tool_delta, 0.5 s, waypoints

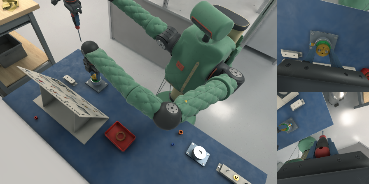R -315 623 905, 0 100 0, -65 0 76, 32. L -193 813 656, 0 100 0, 77 0 -64, 43. Base. Camera 900, 7 82 56, 100 -8 0

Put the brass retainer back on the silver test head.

R500500500500500500468 L500500504500500500490 B500500500
